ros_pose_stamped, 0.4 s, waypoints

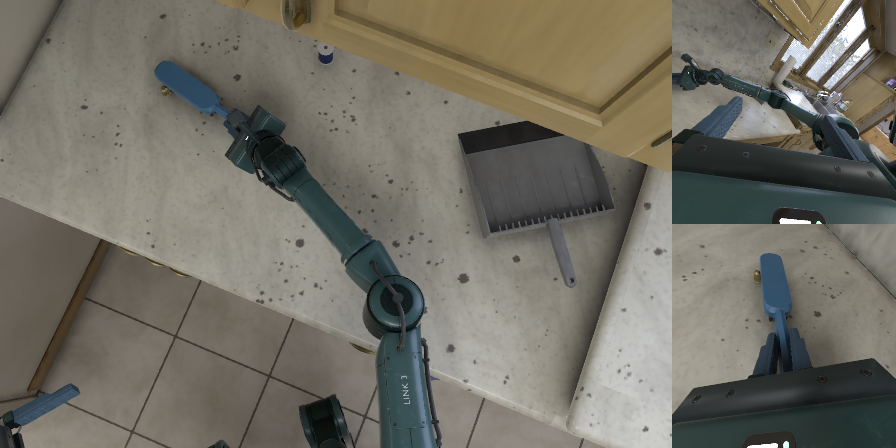R 778 -220 45, 77 23 -60, 48 -82 30, 18. L 335 84 401, 13 -99 -7, -91 -15 38, 110. Camera 323 -230 1149, 17 -8 -98, -39 -92 1
right_pose: {position: {x: 0.7776, y: -0.2199, z: 0.0451}, orientation: {x: 0.843, y: 0.297, z: 0.448, w: 0.020}}
right_gripper: {position: 0.0178}
left_pose: {position: {x: 0.3346, y: 0.0837, z: 0.4009}, orientation: {x: 0.634, y: -0.365, z: 0.415, w: 0.541}}
left_gripper: {position: 0.1100}

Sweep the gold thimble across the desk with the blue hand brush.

right_pose: {position: {x: 0.7551, y: -0.1797, z: 0.0461}, orientation: {x: 0.789, y: 0.415, z: 0.450, w: -0.047}}
right_gripper: {position: 0.0001}
left_pose: {position: {x: 0.3345, y: 0.0837, z: 0.4009}, orientation: {x: 0.634, y: -0.365, z: 0.415, w: 0.541}}
